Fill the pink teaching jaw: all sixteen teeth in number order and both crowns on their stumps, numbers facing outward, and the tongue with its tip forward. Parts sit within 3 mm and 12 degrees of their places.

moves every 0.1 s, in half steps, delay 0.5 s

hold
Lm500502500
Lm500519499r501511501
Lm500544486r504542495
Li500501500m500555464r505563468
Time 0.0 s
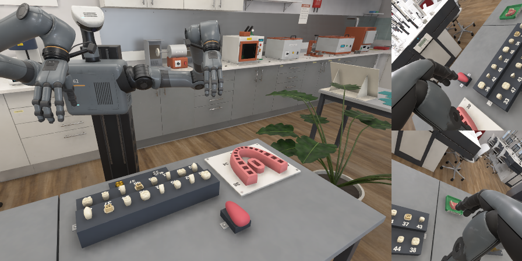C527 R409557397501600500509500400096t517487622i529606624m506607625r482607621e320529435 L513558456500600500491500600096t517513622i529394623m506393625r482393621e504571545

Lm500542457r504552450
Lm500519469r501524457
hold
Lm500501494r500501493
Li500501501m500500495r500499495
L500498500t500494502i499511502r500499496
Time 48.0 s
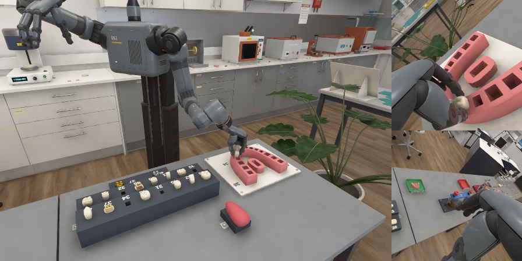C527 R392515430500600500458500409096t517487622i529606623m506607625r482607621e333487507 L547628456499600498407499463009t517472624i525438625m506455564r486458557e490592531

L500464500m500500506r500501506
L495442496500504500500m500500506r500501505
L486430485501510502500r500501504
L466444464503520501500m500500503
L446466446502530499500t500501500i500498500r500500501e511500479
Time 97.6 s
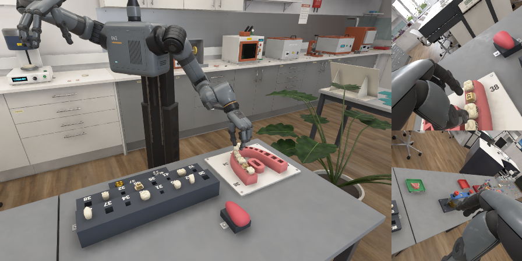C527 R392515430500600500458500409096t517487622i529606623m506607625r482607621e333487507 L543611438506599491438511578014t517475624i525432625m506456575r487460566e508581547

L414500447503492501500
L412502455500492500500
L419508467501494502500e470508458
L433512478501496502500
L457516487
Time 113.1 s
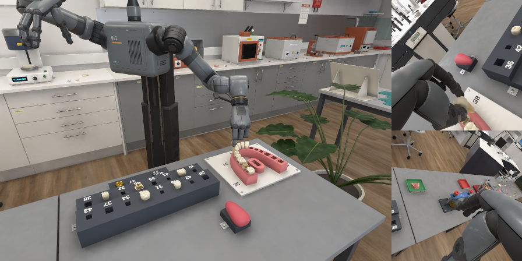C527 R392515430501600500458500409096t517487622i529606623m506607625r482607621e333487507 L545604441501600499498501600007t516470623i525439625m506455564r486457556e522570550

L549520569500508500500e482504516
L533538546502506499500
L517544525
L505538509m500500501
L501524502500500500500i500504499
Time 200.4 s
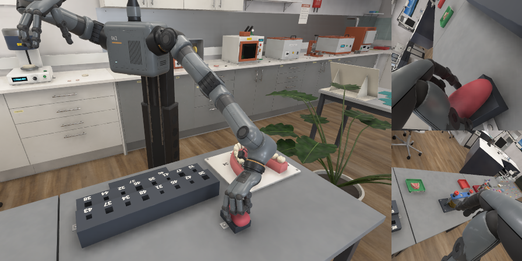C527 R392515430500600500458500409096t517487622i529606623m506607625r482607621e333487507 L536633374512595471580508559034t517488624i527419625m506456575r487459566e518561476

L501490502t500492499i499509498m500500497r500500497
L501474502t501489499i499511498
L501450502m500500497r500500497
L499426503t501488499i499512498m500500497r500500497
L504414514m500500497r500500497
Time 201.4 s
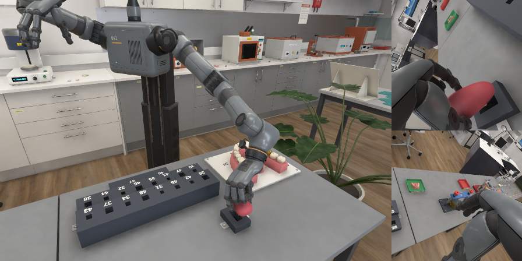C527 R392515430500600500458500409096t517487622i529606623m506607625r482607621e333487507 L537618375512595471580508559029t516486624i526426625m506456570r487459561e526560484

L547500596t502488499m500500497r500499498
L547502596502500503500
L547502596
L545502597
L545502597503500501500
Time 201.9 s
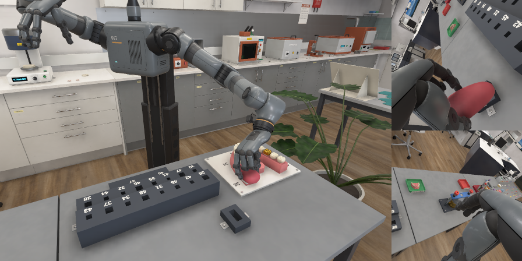C527 R392515430500600500458500409096t517487622i529606623m506607625r482607621e333487507 L547607396512595472580507560029t516486624i526426625m506456566r487458558e537557506

L547502596e502490564
L545508592504502502500e499488559
L542518589
L533534566
L516552535t503488499m500499500
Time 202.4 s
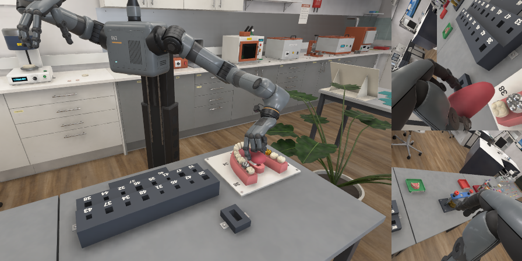C527 R392515430501600500458500409096t517487622i529606623m506607625r482607621e333487507 L559607423511596473580508560029t516486624i526426625m506456564r486458556e539557528

L503554510
L500544500
L499526498
hold
hold
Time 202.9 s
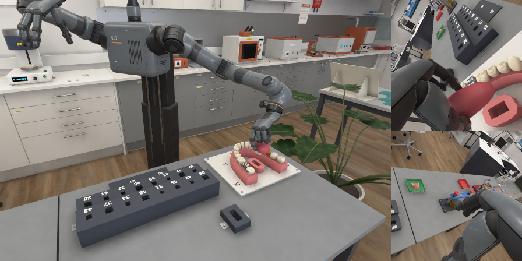C527 R392515431500600500458500409096t517487622i529606623m506607625r482607621e333487507 L569615443509596474580508559029t516486624i526426625m506456564r486458556e537558539

hold
hold
L501502497504498502500
L500506496508498505500
L500514496506500506500
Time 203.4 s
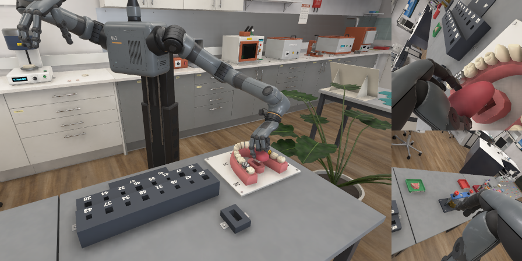C527 R392515430500600500458500409096t517487622i529606623m506607625r482607621e333487507 L569621443510596475580507559030t517486624i526426625m506455564r486458556e536560537

L501520497505500504500
L499524498
L497526499
L499524503
L500520500t501491499i499508498
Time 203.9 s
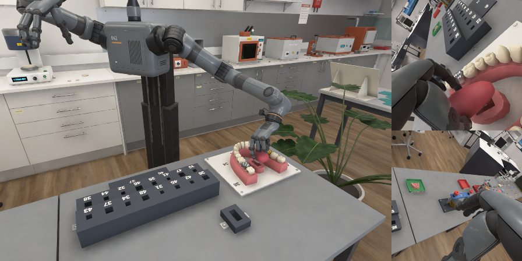C527 R392515430500600500458500409096t517487622i529606623m506607625r482607621e333487507 L569623442507597478580508560030t517486624i526426625m506455564r486458556e536560534

L500512500t501497500i500503500
L500504500t500501500i500499500
Lt500501500i500499500
Lt500502500i500498500
Lt500502500i500498500
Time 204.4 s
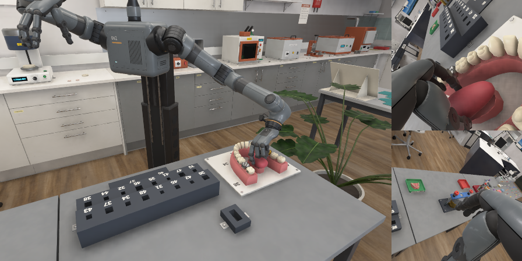C527 R392515430500600500458500409096t517487622i529606623m506607625r482607621e333487507 L569630442506598480579508560030t517486624i526426625m506455564r486458556e535562531

Lt500505500i501493500m500500502r500501502
Lt500506500i501491500m500501505r500501505
L498484501t500503500m500502507r500500506
L498466501i500497500m500501507r500501506
L501444502m500500506r500501505
L501424502r500501504e516468523
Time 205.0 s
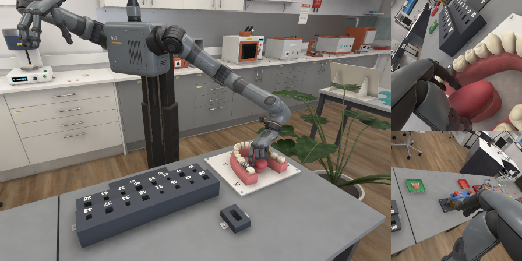C527 R392515430500600500458500409096t517487622i529606623m506607625r482607621e333487507 L569631442506598480579507560034t517489624i526423625m506455564r486458556e535562531

L489412513
L477408528m500500501
L462418545
L449434559e472502573
L440452571499500503500e445538571
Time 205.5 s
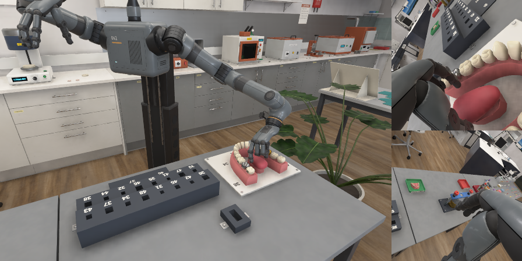C527 R392515430500600500458500409096t517487622i529606623m506607625r482607621e333487507 L569621442507598480579507560041t517493624i527415625m506456573r487459565e538558535

L436466576e426556564
L436476576e420552558
L436484576e420542553
L442492570e429522553
L450496561
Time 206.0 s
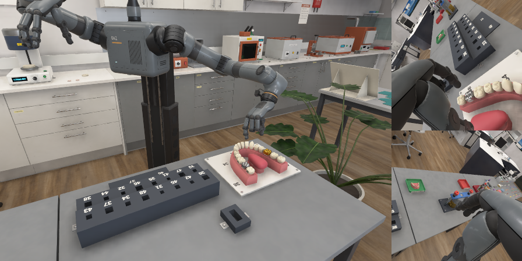C527 R392515430500600500458500409096t517487622i529606623m506607625r482607621e333487507 L559600453507598479579507560041t517493624i527415625m506456575r487460566e532557553

L463500546
L474502530
L486502516
L496500505
hold
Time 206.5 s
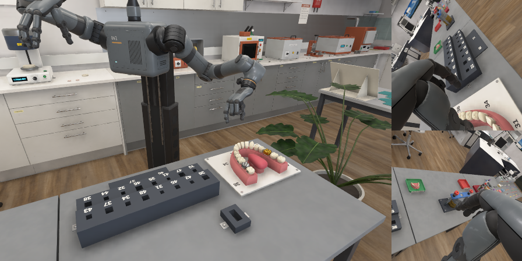C527 R392515430500600500458500409096t517487622i529606623m506607625r482607621e333487507 L543594474507598479579507561041t517493624i527415625m506456575r487460566e512565569

hold
hold
hold
hold
hold
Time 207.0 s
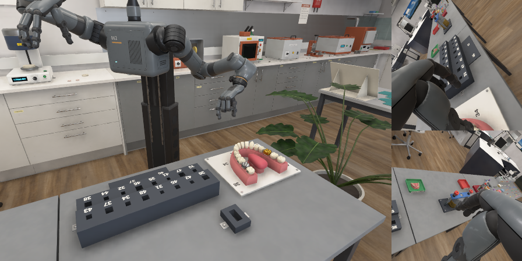C527 R392515430500600500458500409096t517487622i529606623m506607625r482607621e333487507 L538594479506598480579508560041t517493624i527415625m506456575r487460566e507564572

hold
hold
hold
hold
hold
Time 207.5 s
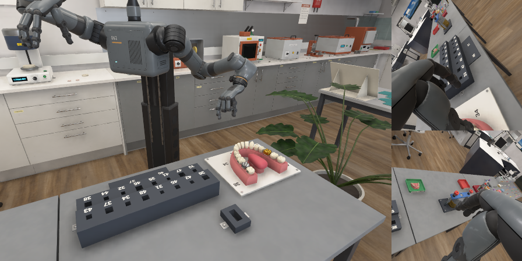C527 R392515430500600500458500409096t517487622i529606623m506607625r482607621e333487507 L538594479506598480579508560041t517493624i527415625m506456575r487460566e507564572

hold
hold
hold
hold
hold
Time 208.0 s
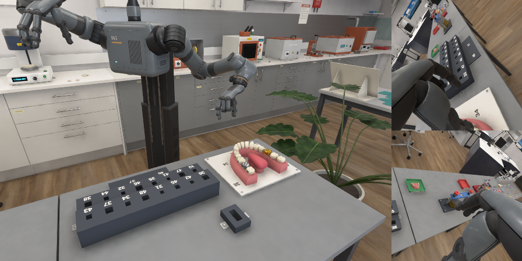C527 R392515430500600500458500409096t517487622i529606623m506607625r482607621e333487507 L538595479506598480579508560041t517493624i527415625m506456575r487460566e508564572

done
